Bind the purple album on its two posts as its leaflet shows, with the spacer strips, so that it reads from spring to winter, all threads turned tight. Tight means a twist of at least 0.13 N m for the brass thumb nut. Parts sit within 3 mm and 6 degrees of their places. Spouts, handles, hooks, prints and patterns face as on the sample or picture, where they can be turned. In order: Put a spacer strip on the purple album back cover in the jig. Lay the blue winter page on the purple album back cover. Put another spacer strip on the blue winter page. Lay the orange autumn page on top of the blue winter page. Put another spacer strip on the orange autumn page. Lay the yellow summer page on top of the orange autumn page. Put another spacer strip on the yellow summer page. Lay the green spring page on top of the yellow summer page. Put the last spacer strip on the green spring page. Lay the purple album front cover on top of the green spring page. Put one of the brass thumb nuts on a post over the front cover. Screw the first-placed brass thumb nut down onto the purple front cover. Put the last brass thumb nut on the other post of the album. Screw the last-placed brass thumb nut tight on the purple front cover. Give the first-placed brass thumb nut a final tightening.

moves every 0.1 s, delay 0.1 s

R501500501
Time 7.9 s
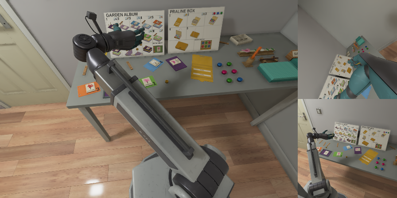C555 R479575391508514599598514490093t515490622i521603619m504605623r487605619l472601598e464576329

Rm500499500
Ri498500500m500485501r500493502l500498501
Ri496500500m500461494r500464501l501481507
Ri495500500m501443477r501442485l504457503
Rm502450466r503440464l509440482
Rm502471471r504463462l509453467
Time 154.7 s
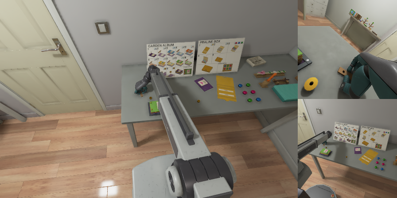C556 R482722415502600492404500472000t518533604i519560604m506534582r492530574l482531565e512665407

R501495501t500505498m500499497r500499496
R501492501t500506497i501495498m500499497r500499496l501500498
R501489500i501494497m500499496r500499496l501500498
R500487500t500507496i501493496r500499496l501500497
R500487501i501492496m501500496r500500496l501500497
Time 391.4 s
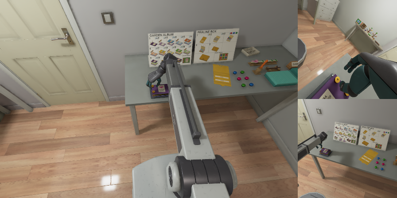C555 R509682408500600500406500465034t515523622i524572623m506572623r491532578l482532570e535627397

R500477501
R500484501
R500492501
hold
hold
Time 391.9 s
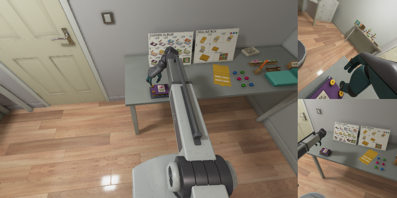C555 R509673408500600500406500465034t515523622i524572623m506572623r491532578l482532570e535621397

hold
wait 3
R500509507499493500500
R499519514499486500500
R499525519500481500500
R498526519500480500500
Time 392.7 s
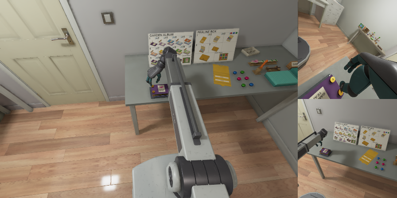C555 R508681414500600500415500447034t515523622i524572623m506572623r491532578l482532570e533627406

R498526519500480500500
R498527519500481500500
R499527518500482500500
R499526515500485500500
R499521509500491500500
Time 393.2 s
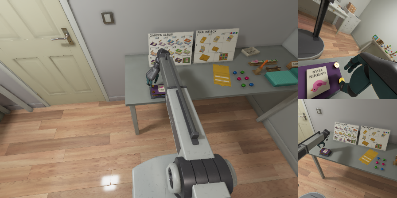C555 R507694422500600499434499425034t515523622i524572623m506572623r491532578l482532570e526639421

R500516504
R500509501
hold
hold
hold
R501500500501499500500
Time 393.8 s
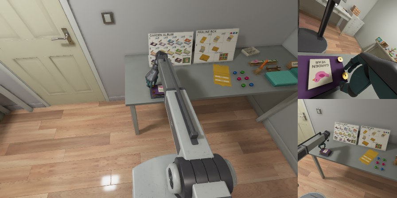C555 R507698423500600499436500423034t515523622i524572623m506572623r491532578l482532570e525643423

R500501500m500499500
Rt500504500i500497500m500496500
R500501501
Rt500504500i500496500m500496500
Rt500504500i500497500m500496500
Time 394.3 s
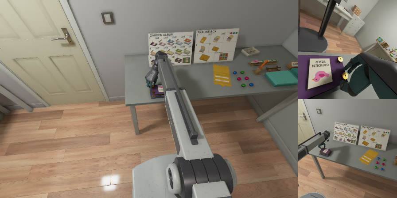C555 R507699423500600500437500423028t515526622i524570623m506569623r491532578l482532570e525643423

Ri500497500m500496500
Rt500503500i500497500m500496500
Rt500504500i500497500m500496500
Ri500496500m500496500
Rt500504500i500496500m500496500
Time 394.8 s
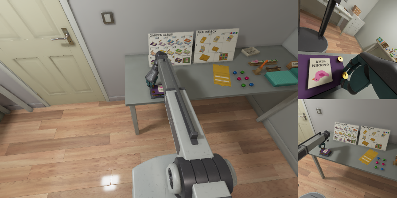C555 R507699423500600500437500423018t515531622i524565623m506562623r491532578l482532570e525643423

Rt500499500i500496499m500496500
Ri500496499m500501500
R501500500t500506498i499499500m500497499
Rt502519494i498494499m500492497r500499496l501500498
Rt502523491i498492498m499489495l501499496
